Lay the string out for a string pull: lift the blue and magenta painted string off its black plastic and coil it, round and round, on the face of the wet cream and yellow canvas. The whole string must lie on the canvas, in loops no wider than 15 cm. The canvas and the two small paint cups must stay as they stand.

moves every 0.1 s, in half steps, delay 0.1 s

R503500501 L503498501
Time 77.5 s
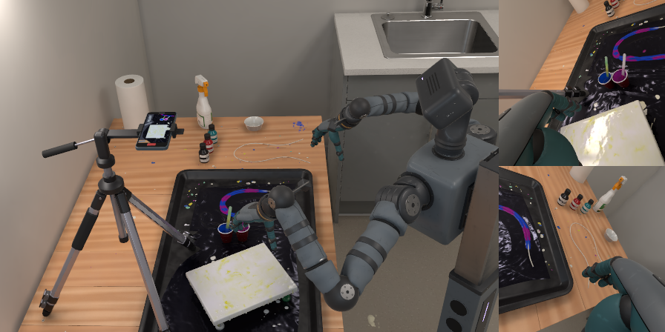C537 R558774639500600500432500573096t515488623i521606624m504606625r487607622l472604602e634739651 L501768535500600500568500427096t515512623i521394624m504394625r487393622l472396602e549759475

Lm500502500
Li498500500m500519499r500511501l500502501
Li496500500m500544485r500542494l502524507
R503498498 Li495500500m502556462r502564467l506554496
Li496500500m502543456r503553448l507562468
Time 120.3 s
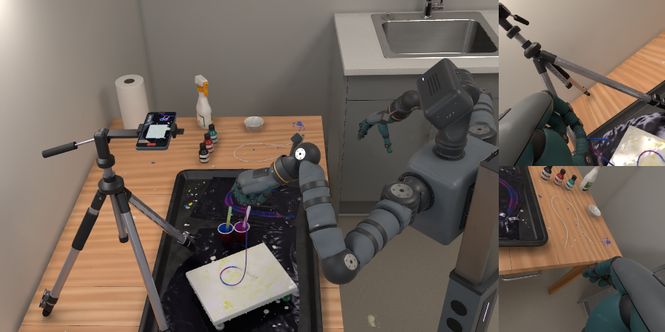C537 R597774648500600500432500573096t515488623i521606624m504606625r487607622l472604602e677739651 L495737528479598502597522494000t518460607i520450608m506455563r490457556l478458551e546733472

L508540537499486482500
L498540536500484481500
L488540535500484484500
L481542530500484488500
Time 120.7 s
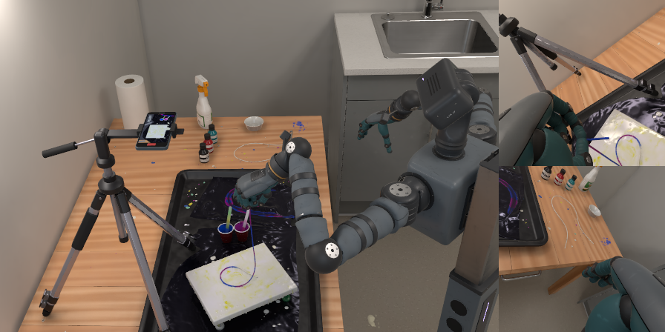C537 R597774648500600500432500573096t515488623i521606624m504606625r487607622l472604602e677739651 L496746536493600500600507505000t518460607i520450608m506455563r490457556l478458551e538733479

L473542525502486492500
L466538518503486493500
L463538508501484495500
L462538499499484498500
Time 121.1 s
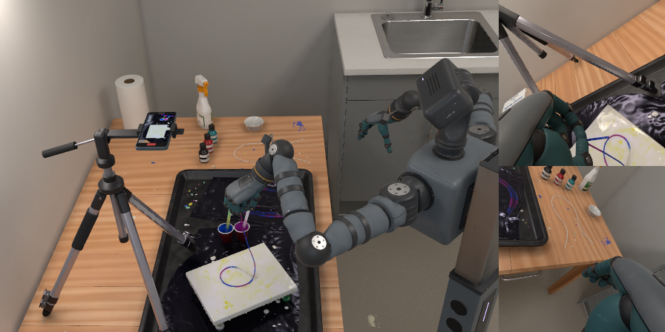C537 R597774648500600500432500573096t515488623i521606624m504606625r487607622l472604602e677739651 L489755541500600500599500517000t518460607i520450608m506455563r490457556l478458551e533734486

L462538490500486500500
L465538481501486502500
L469536472501484502500
L477534465501484502500
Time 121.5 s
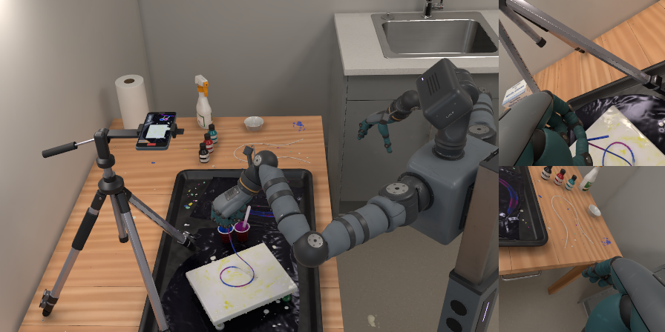C537 R597774648500600500432500573096t515488623i521606624m504606625r487607622l472604602e677739651 L480764538501600500596499528000t518460607i520450608m506455563r490457556l478458551e532735487

L483536461499484503500
L491536459498484501500
L500536458500484500500
L510536459500486500500
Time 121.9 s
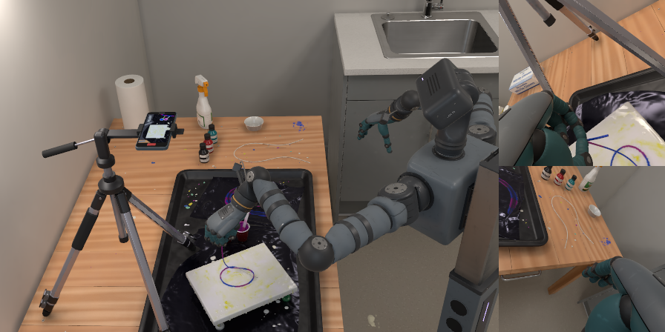C537 R597774648500600500432500573096t515488623i521606624m504606625r487607622l472604602e677739651 L477773529500600500592500540000t518460607i520450608m506455563r490457556l478458551e535735483

L520536460500486500500
L529536466501484502500
L536538474500484500500
L539540483500484500500
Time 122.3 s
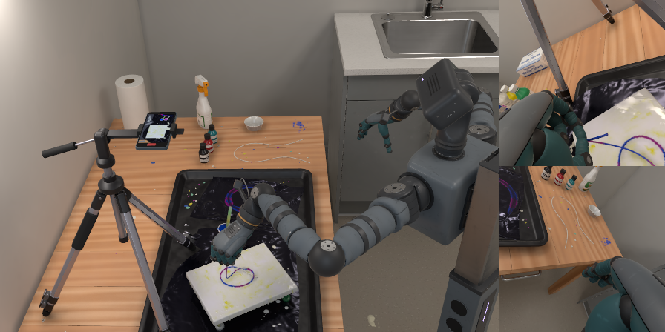C537 R597774648500600500432500573096t515488623i521606624m504606625r487607622l472604602e677739651 L481781521500600500586500551000t518460607i520450608m506455563r490457556l478458551e540733477

L541540494500484500500
L543540505500484500500
L540540516500486500500
L534540526499486498500
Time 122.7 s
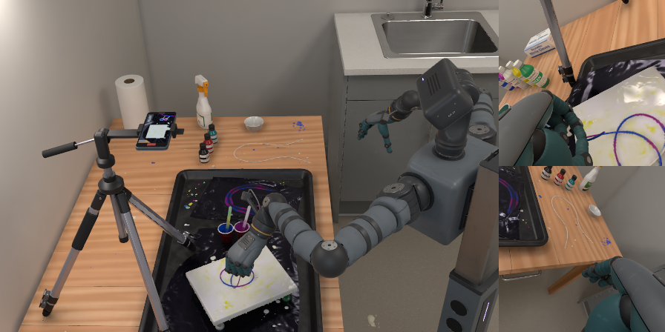C537 R597774648500600500432500573096t515488623i521606624m504606625r487607622l472604602e677739651 L489790520499600500580500560000t518460607i520450608m506455563r490457556l478458551e541733476

L527538533499486498500
L517538539500486500500
L506538541500488500500
L498536539500492500500
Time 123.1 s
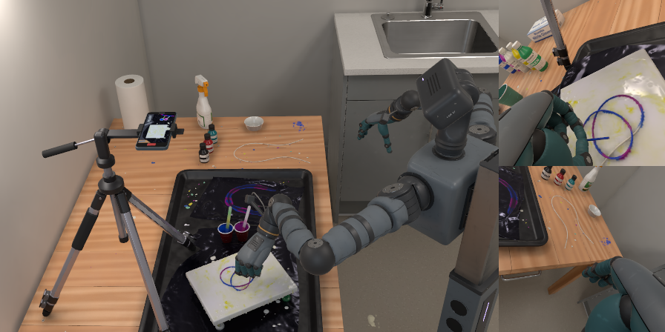C537 R597774648500600500432500573096t515488623i521606624m504606625r487607622l472604602e677739651 L494799528500600500573500568000t518460607i520450608m506455563r490457556l478458551e535737482

L492530533500494500500e474518542
L490520522500494500500
L492510514
L497508507500498500500
